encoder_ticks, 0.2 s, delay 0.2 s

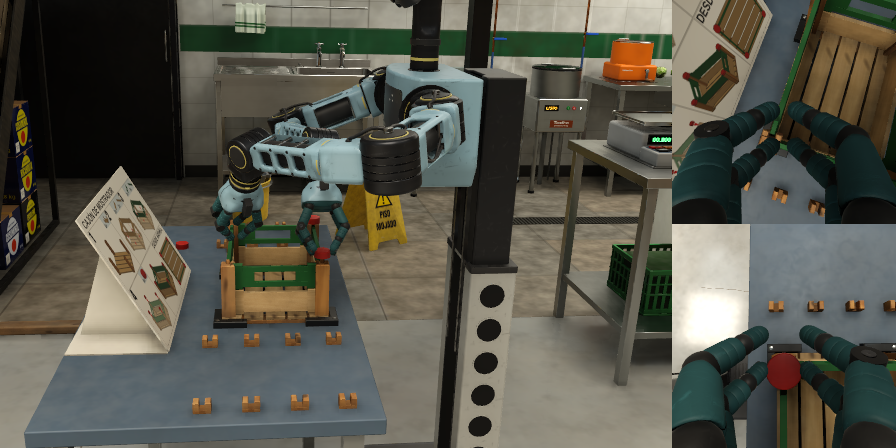R joints 69 5 -89 111 -118 66 -74, 281 185 168, 0 52 -85, 100 0 0, 25, tips 19 -20 131, 19 21 131, -19 22 131, -19 -22 131. L joints 81 67 -89 116 -81 55 -118, 459 151 199, 16 -52 -84, -95 -30 0, 6, tips 19 11 131, 19 -11 131, -19 -11 131, -19 11 131. Torso joints 763. Base. Camera 415 1590 665, -11 -95 -30, -99 11 2
2830,2106,1036,3307,700,2799,1200,25,19,-20,131,19,21,131,-19,22,131,-19,-22,131,2972,2810,1041,3372,1124,2678,705,6,19,11,131,19,-11,131,-19,-11,131,-19,11,131,763,0,0,2048

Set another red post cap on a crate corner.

2819,2107,1022,3299,686,2785,1198,25,19,-20,131,19,21,131,-19,-6,119,-19,7,118,2972,2810,1041,3372,1125,2678,705,6,19,11,131,19,-11,131,-19,-11,131,-19,11,131,763,0,0,2048
